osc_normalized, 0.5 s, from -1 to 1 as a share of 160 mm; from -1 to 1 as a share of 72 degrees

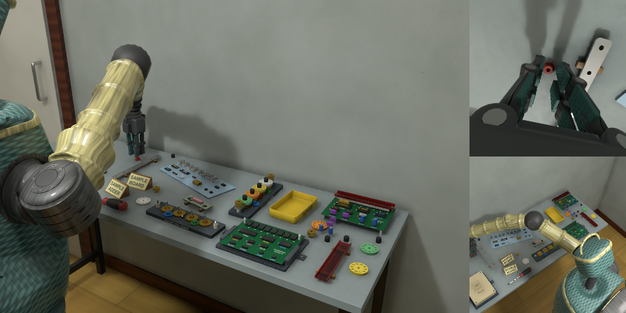R 852 245 45, 1 0 -100, -12 -99 0, 21. Base. Camera -483 -908 715, 82 43 -38, 46 -89 0

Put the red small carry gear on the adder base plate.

[-0.001, -0.002, -0.103, 0.000, 0.000, 0.000, 0.63, 0.000, 0.000, 0.000]
